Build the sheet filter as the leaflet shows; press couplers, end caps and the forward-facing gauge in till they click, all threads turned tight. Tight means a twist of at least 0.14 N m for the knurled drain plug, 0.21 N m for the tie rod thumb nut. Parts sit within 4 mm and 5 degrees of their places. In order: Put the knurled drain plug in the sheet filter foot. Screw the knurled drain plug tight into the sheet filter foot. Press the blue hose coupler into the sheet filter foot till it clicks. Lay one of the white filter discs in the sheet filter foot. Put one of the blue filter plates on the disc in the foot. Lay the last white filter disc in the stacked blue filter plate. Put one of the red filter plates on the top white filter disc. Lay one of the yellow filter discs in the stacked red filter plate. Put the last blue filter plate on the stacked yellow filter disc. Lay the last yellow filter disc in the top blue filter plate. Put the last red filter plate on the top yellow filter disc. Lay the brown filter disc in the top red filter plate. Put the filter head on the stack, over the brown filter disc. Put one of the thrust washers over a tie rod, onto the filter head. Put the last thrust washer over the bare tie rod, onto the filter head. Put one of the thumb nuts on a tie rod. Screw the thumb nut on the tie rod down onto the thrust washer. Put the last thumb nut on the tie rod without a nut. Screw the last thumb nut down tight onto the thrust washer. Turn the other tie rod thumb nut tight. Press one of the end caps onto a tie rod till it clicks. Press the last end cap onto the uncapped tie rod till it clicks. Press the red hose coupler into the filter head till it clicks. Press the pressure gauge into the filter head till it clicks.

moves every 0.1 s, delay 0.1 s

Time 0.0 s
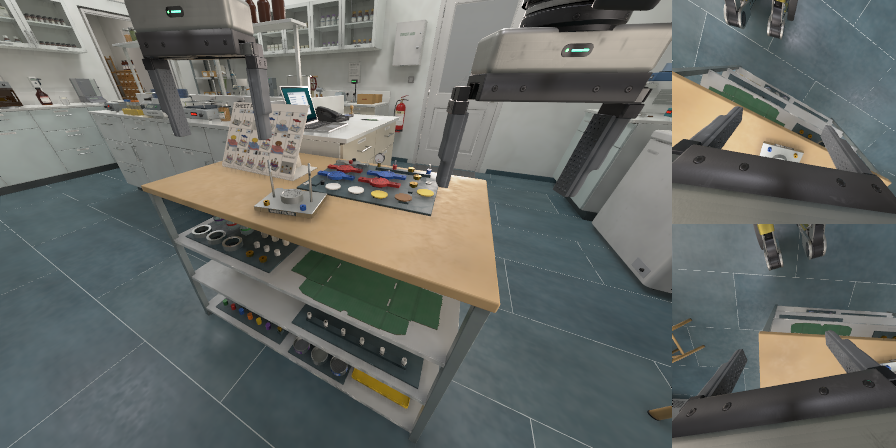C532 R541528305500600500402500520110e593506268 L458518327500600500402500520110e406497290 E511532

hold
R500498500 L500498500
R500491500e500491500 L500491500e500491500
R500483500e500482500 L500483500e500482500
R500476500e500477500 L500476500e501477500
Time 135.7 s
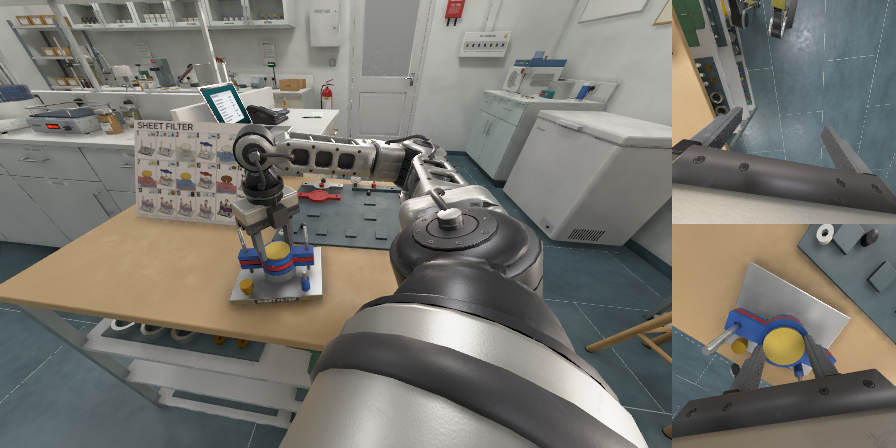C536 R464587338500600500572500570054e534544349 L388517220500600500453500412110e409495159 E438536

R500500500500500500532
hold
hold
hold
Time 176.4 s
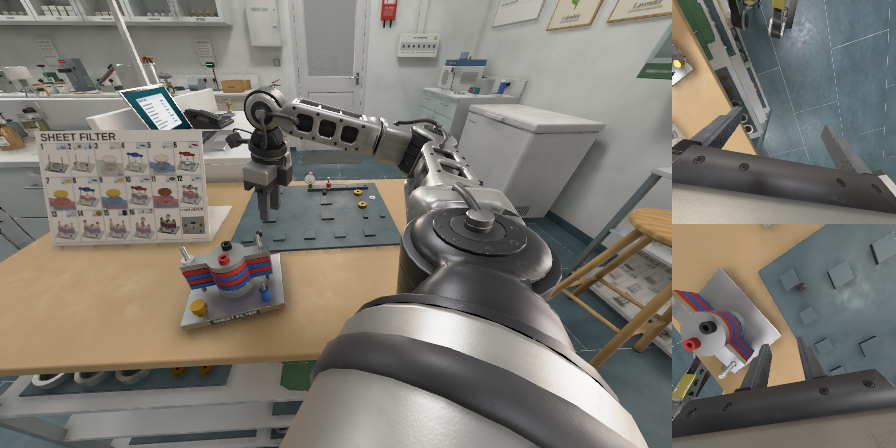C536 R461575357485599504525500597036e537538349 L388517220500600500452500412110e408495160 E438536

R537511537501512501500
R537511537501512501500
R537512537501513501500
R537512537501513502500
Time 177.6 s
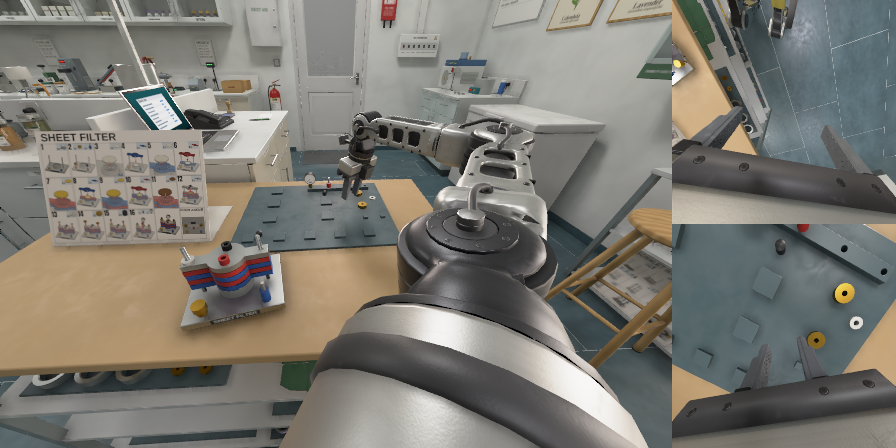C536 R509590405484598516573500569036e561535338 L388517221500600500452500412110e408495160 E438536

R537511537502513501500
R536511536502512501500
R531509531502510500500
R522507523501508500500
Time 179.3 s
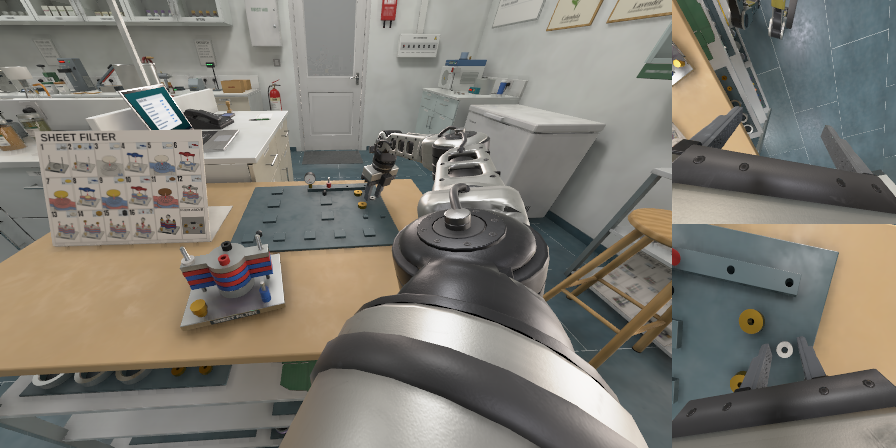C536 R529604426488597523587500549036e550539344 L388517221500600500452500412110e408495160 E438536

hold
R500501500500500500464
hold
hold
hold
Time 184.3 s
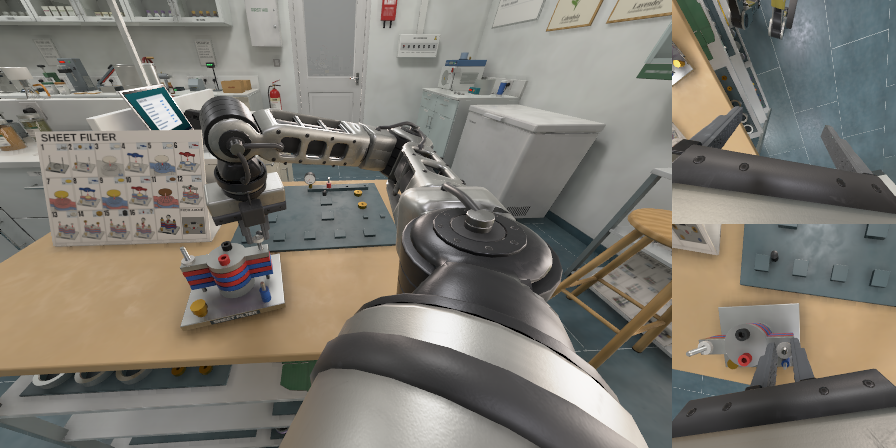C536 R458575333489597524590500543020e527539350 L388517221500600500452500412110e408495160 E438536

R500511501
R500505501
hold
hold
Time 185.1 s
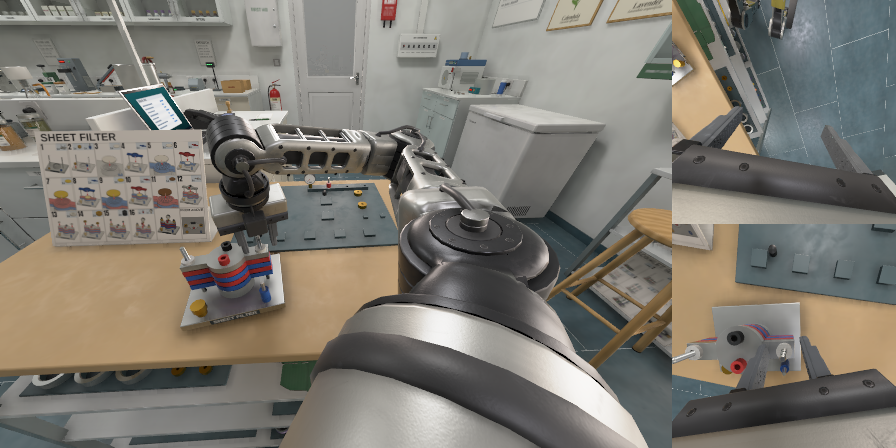C536 R458579333489597523590500543044e528540350 L388517220500600500452500412110e408495160 E438536

R500499499
R500491500
R500483502
R503483510500498499500
R506488518499495499500
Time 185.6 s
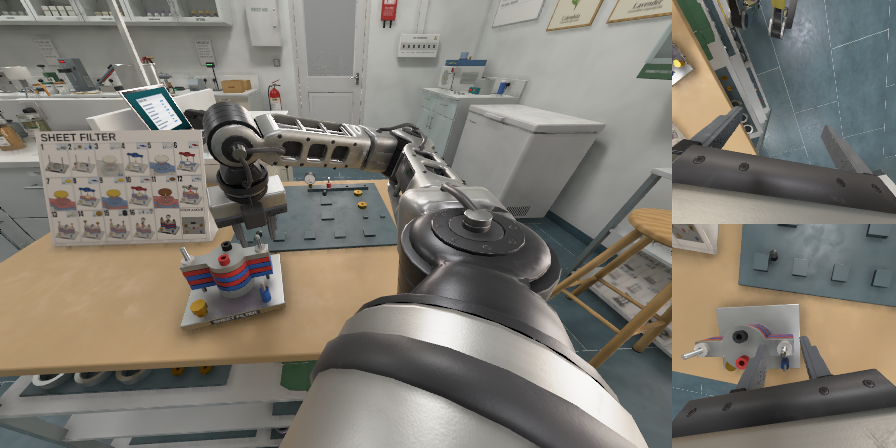C536 R458574334489597523590500543044e528539350 L388517221500600500452500412110e408495160 E438536

R507496520498494499500
R508502519499493500500
R513508522499490499500
R519511525498487498500
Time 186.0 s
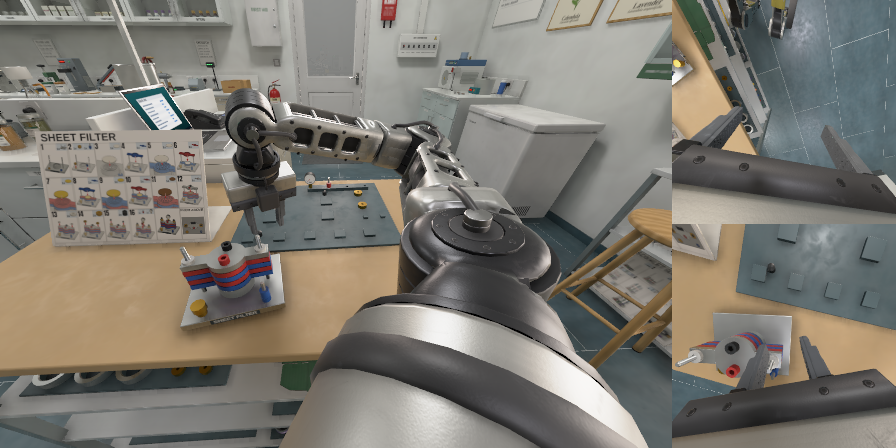C536 R462574344488597520584500554044e537538348 L388517221500600500452500412110e408495160 E438536

R520510521498488499500
R518508515498491499500
R521508515499490499500
R526510519498487498500
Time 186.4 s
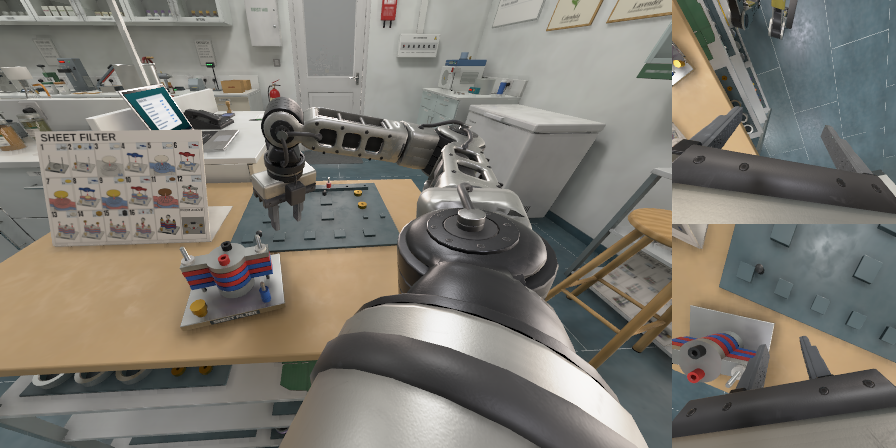C536 R470578351487598515576500565044e547537346 L388517220500600500452500412110e408495160 E438536

R526509519498488498500
R521507517499490499500
R520507517499490499500
R521508519499489498500
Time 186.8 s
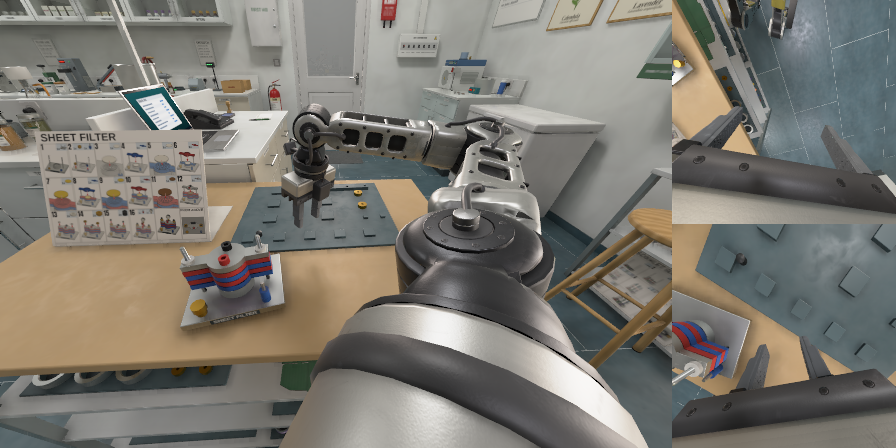C536 R480581359486598511563500577044e557535340 L388517221500600500452500412110e408495160 E438536

R524509523499487497500
R525509525499486497500e510501494
R521507522499489498500
R516506518499491499500
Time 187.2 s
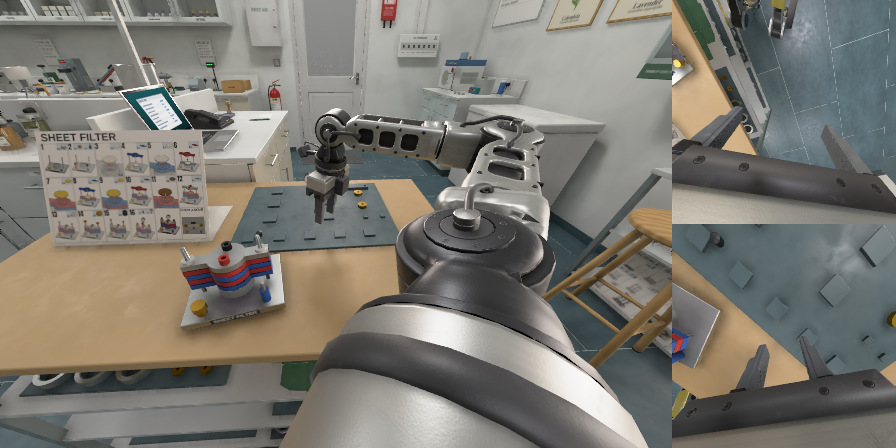C536 R490585368489599506548500588044e562534337 L388517221500600500452500412110e408495160 E438536

R519507523499488498500
R524509529499485497500
R523509528499486497500
R519507524500489498500
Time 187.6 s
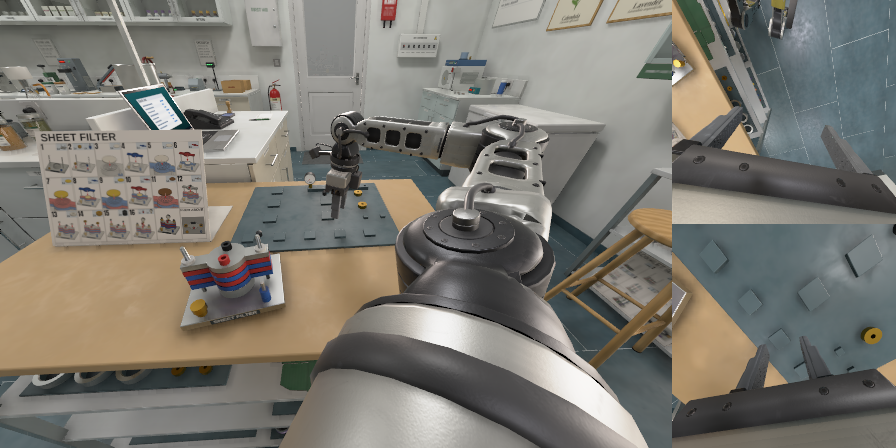C536 R499588379491600502531501595044e563534336 L388517221500600500452500412110e408495160 E438536

R516506522500490498500
R516506523500489498500
R520507530500486497500
R524509538500483496500
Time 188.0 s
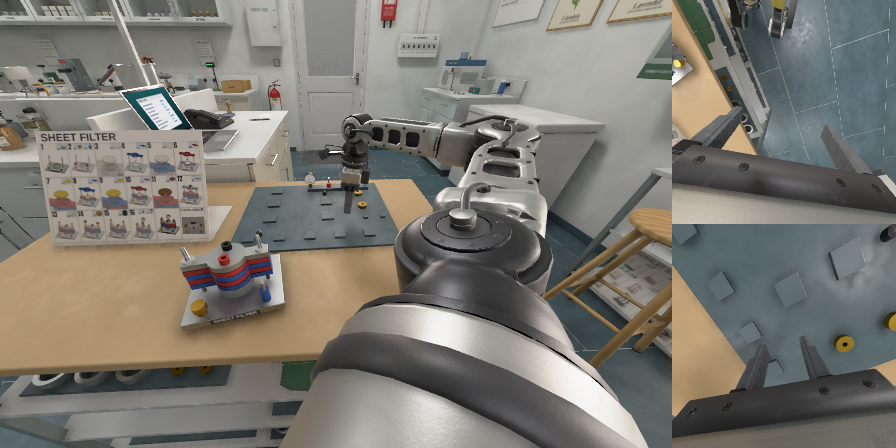C536 R507591389493600500515501599044e562534337 L388517221500600500452500412110e408495160 E438536

R526510541500482496500
R525510539501483497500
R520507531501487497500
R513504521501491498500
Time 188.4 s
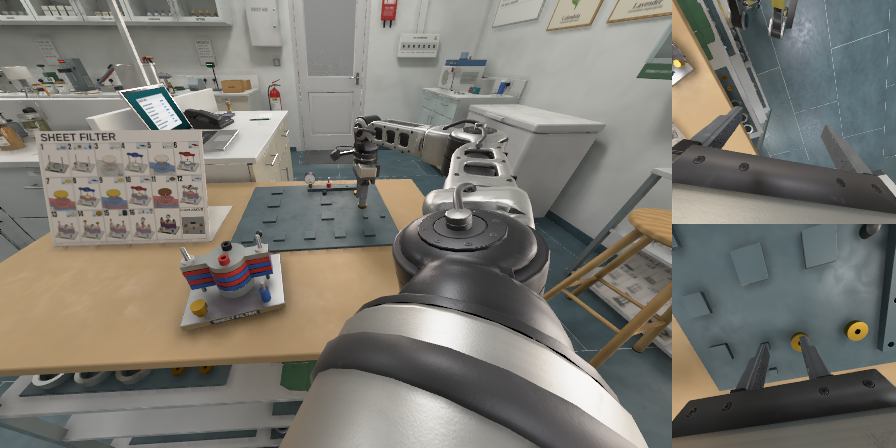C536 R518595405498600499490501599044e554536342 L388517221500600500452500412110e408495160 E438536

R506502511501495499500
hold
hold
hold
R498508501
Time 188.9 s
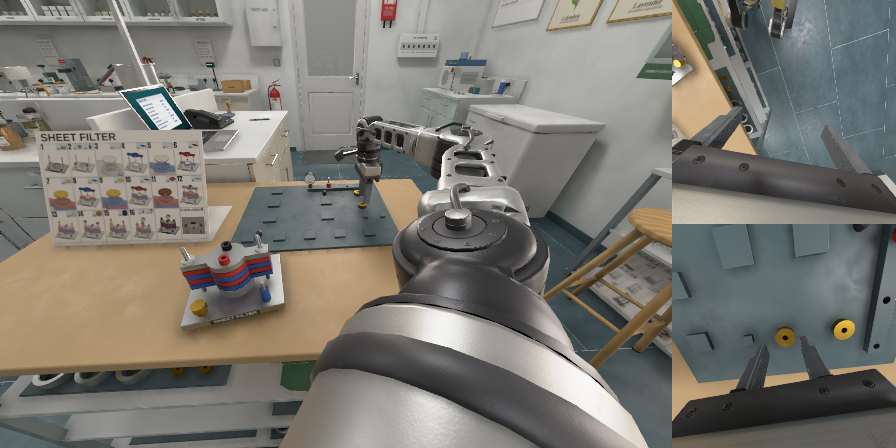C536 R520596409500600500484500599044e550538344 L388517220500600500452500412110e408495160 E438536

R497517502
R498519502
R500516500
R500509500
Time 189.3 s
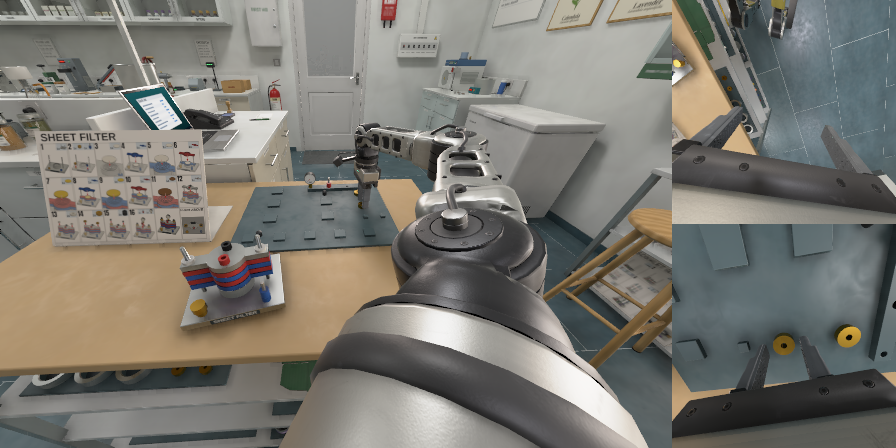C536 R519601410500600500484500599044e549539345 L388517221500600500452500412110e408495160 E438536

hold
hold
hold
R499500500500500500460
R500500500500500500460
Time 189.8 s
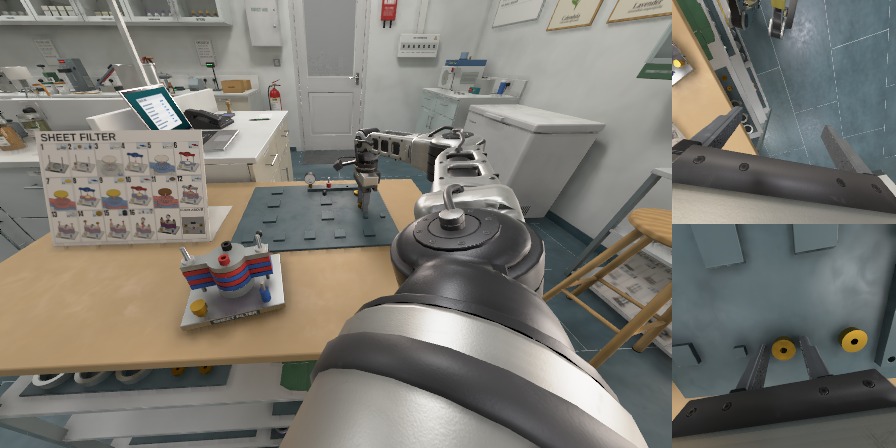C536 R519604410500600500484500599044e548539345 L388517221500600500452500412110e408495160 E438536

R500500500500500500465
hold
R498497498500498500500
R494491494500495500500
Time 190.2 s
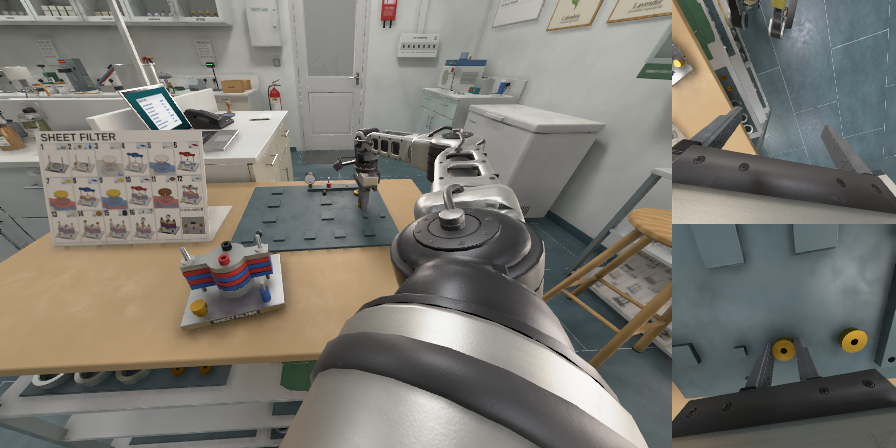C536 R519604410500600500484500599028e548539345 L388517221500600500452500412110e408495160 E438536

R486485486500491500500
R475482476500486500500
R467482469500482500500
R464483466500481500500
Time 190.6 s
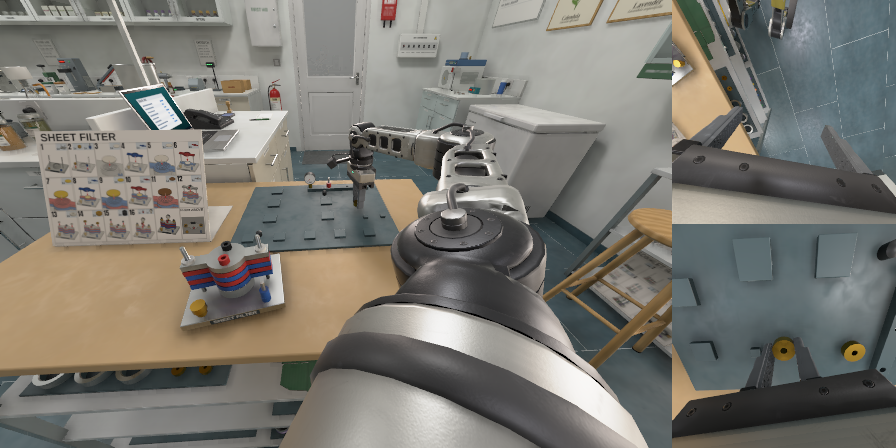C536 R513598404500600500471500596028e552537343 L388517221500600500452500412110e408495160 E438536

R464484465499481500500
R463484465499481500500
R463484465499481500500
R463485465500481500500
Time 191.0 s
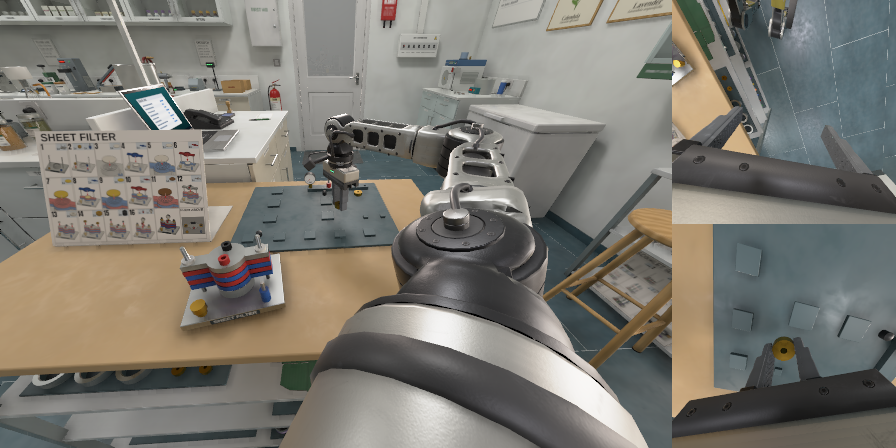C536 R497591389500600500445500583028e552537343 L388517221500600500452500412110e408495160 E438536

R463485465500481500500
R463485465499482500500
R463485466499482500500e479501508 Le500500500
R464485465499481500500
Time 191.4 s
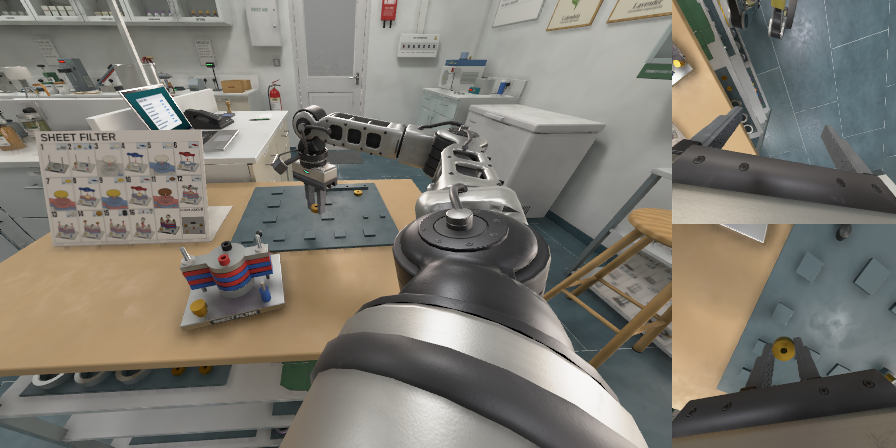C536 R481585374500600500424500565028e547538346 L388517221500600500452500412110e408495160 E438536

R463484465500481500500
R463486465500481500500
R463486466500481500500
R464486465499481500500
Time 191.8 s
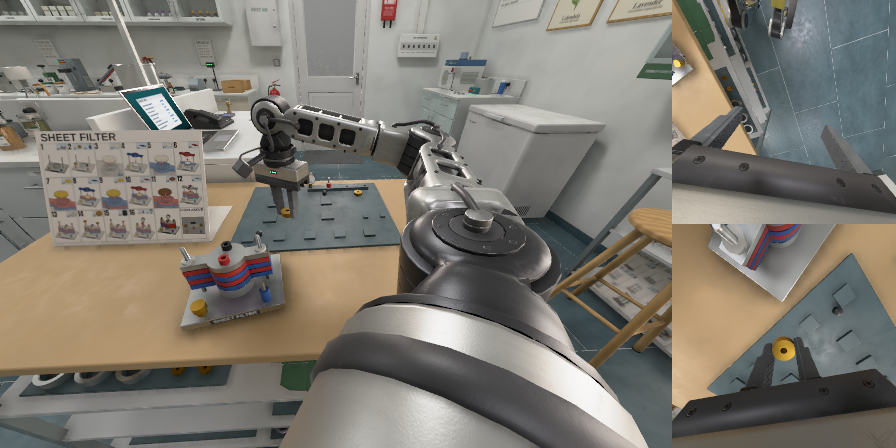C536 R465578360501600500409500541028e535538349 L388517221500600500452500412110e408495160 E438536

R463486465499481501500
R463486465500481501500
R463487465500482500500
R463487465499482500500e458486496 Le500500500
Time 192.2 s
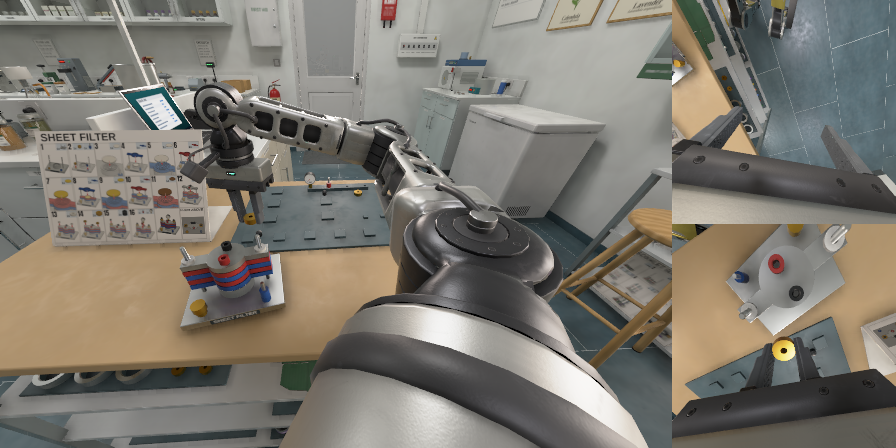C536 R449572345500600500401500513028e518538351 L388517221500600500452500412110e408495160 E438536

R463489465499481500500e461478493
R463490465500481500500e461480490
R469495470500484500500e464490489
R478501479500489501500
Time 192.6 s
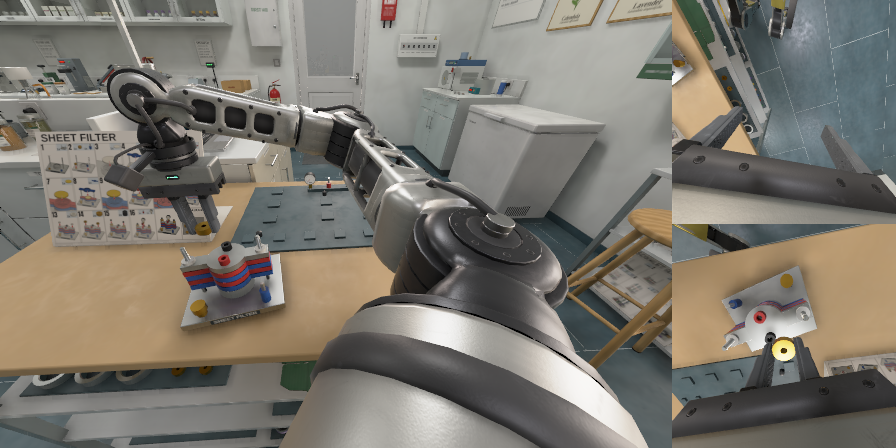C536 R433567330501600500401501485028e500531348 L388517221500600500452500412110e408495160 E438536

R488503489500493501500
R495502496
hold
hold
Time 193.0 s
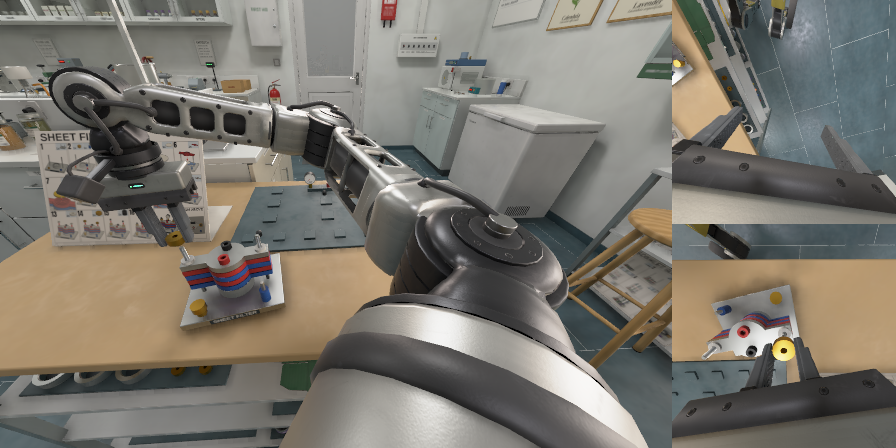C536 R427568323500600500404500474028e493531345 L388517220500600500452500412110e408495160 E438536

hold
R501503500
R500506500
R500508500
R500509500
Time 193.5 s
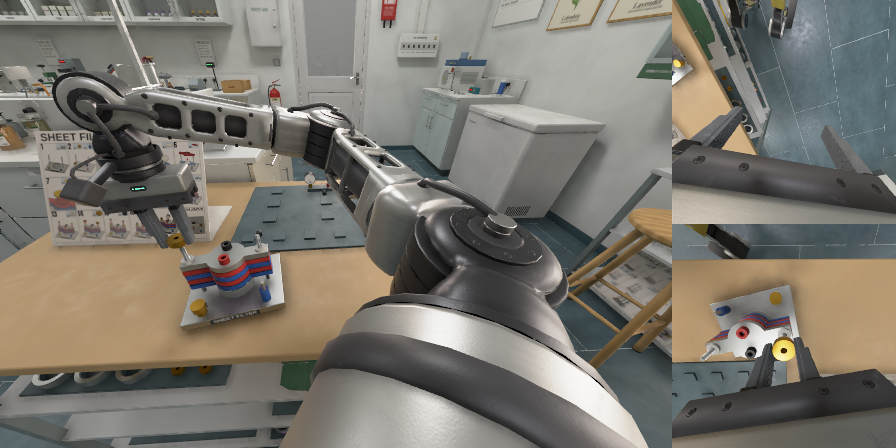C536 R427569324500600500403500474028e493531345 L388517221500600500452500412110e408495160 E438536

R500511500
R500513500
R500512500
R500508500
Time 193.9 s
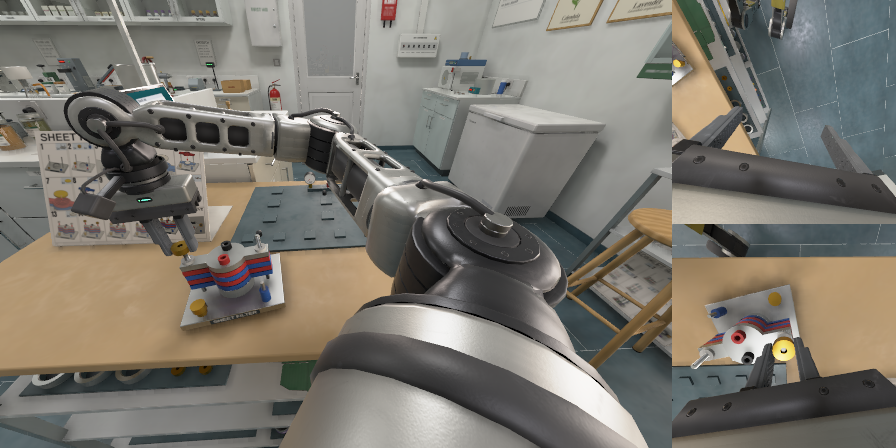C536 R427574324501600500403500474028e493533346 L388517221500600500452500412110e408495160 E438536

R500504500
hold
hold
hold
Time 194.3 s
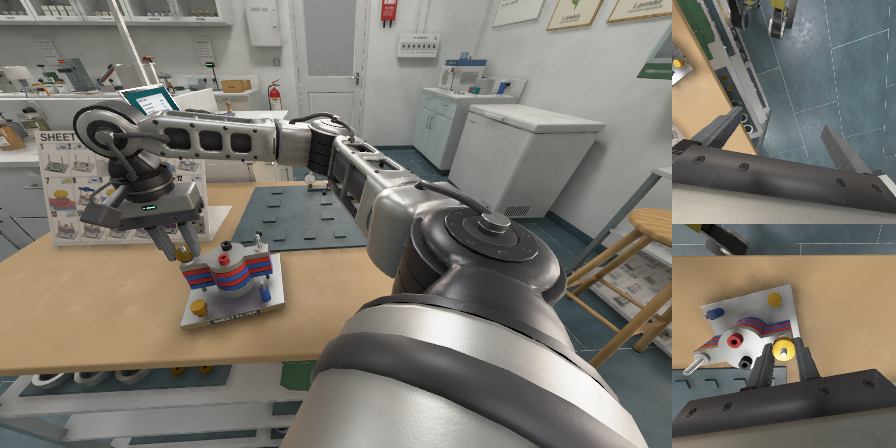C536 R427576324500600500403500474028e494535346 L388517220500600500452500412110e408495160 E438536

R500499499500522500500
R500499499500543500500
R500499499500552500500
R500499499500552500500
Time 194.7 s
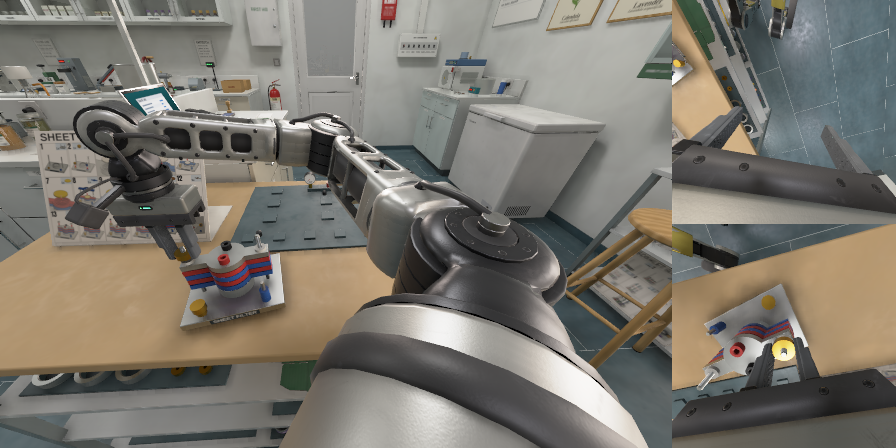C536 R427576323500600500401500514028e494535346 L388517220500600500452500412110e408495160 E438536

R499499499500552500500
R499499499500553500500
R499499500501553500500
R499499500501553500500e501494500
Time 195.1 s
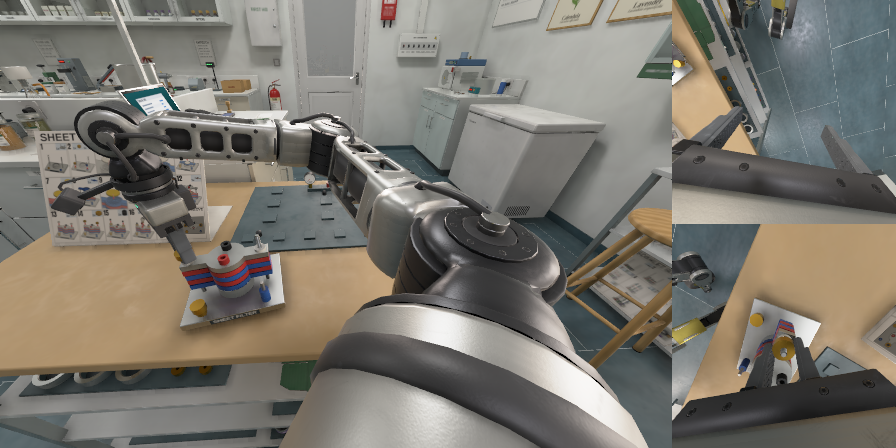C536 R427576323500600500432500574028e494535346 L388517220500600500452500412110e408495160 E438536

R499499500500553500500
R499499500500552500500
R499499500500552500500
R499499500500553500500
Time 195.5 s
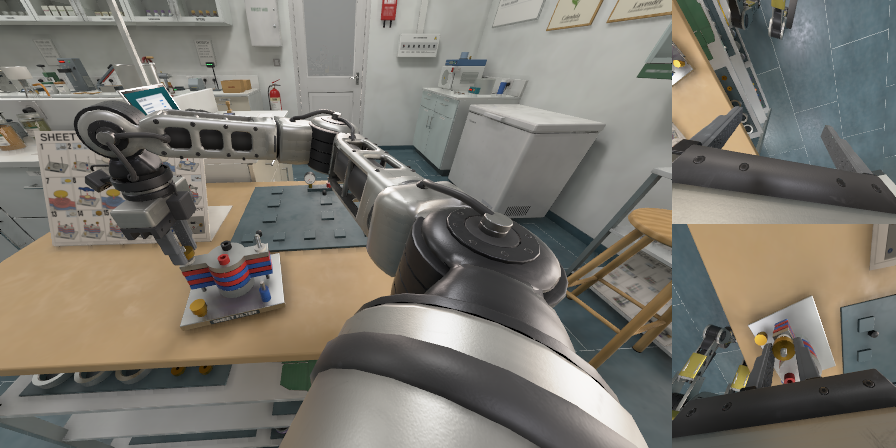C536 R427576323500600500503500600028e494533346 L388517220500600500452500412110e408495160 E438536

R499499500500553500500
R499499500500553500500
R499499500500553500500
R499499501500553499500
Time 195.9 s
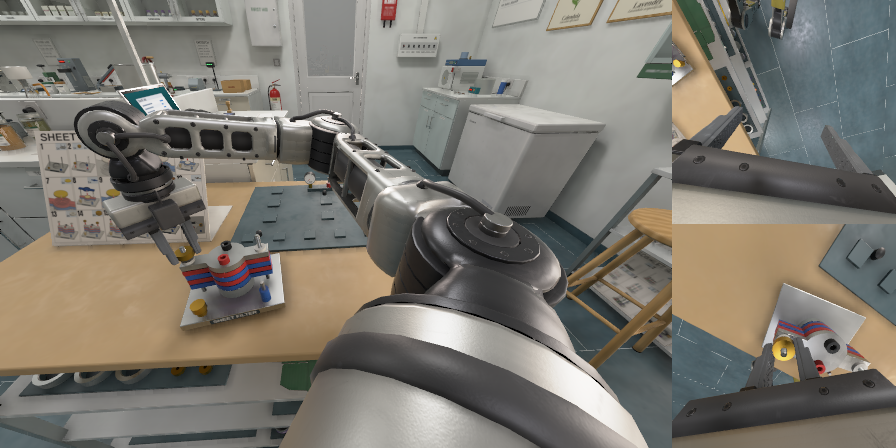C536 R427576323500600500573500569028e494533346 L388517221500600500452500412110e408495160 E438536

R499499501500552499500
R499499501501552500500
R499499501501553500500e501494500
R500499501501553499500
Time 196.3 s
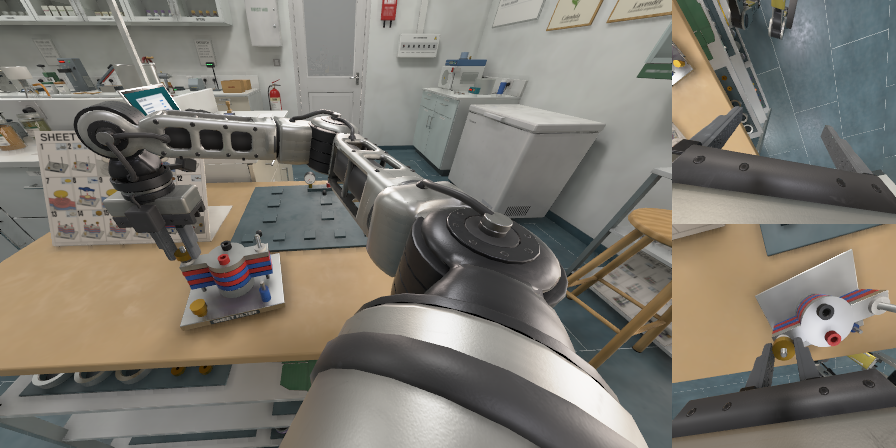C536 R427576323500600499600500498028e494533346 L388517221500600500452500412110e408495160 E438536

R500499501501553499500
R500499501500549500500
R500499501500531500500
R500499501500512499500
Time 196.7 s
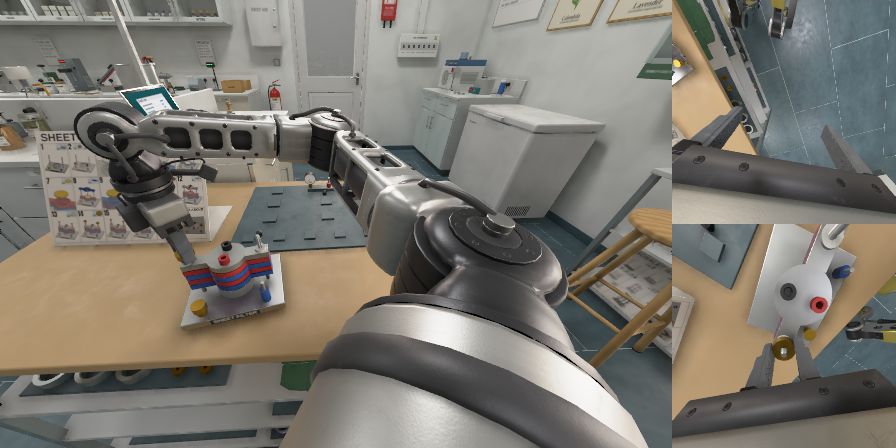C536 R427577323500600500571500429028e494532346 L388517221500600500452500412110e408495160 E438536

hold
hold
R500499500500477500510
R500499500500454500509
